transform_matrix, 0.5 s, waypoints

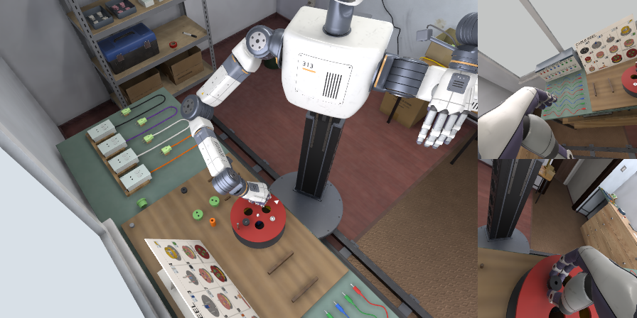R 395 -103 102, 0 -1 -100, -60 80 -1, 17, tips 15 30 124, 25 62 125, 6 62 125, -10 40 60, -21 40 55. L 250 299 569, 0 0 -100, -100 0 0, 96, tips 15 12 123, 21 -106 124, 4 -106 125, -13 -107 122, -28 -104 102. Base. Camera 908 165 1177, -49 -32 -81, -46 89 -7
right matrix: -0.800 -0.601 0.000 0.395 -0.601 0.799 -0.011 -0.103 0.006 -0.009 -1.000 0.102; gripper: 0.017; thumb: 0.015 0.030 0.124; index: 0.025 0.062 0.125; middle: 0.006 0.062 0.125; ring: -0.010 0.040 0.060; little: -0.021 0.040 0.055
left matrix: 0.000 -1.000 0.000 0.250 -1.000 0.000 -0.001 0.299 0.001 0.000 -1.000 0.569; gripper: 0.096; thumb: 0.015 0.012 0.123; index: 0.021 -0.106 0.124; middle: 0.004 -0.106 0.125; ring: -0.013 -0.107 0.122; little: -0.028 -0.104 0.102
base: 0.000 0.000 0.000

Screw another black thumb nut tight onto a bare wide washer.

right matrix: -0.894 0.449 -0.003 0.394 0.449 0.894 -0.001 -0.102 0.003 -0.002 -1.000 0.102; gripper: 0.002; thumb: 0.018 0.055 0.114; index: 0.022 0.049 0.120; middle: 0.005 0.048 0.118; ring: -0.010 0.040 0.058; little: -0.021 0.041 0.052
left matrix: 0.000 -1.000 0.000 0.250 -1.000 0.000 0.000 0.300 0.000 0.000 -1.000 0.568
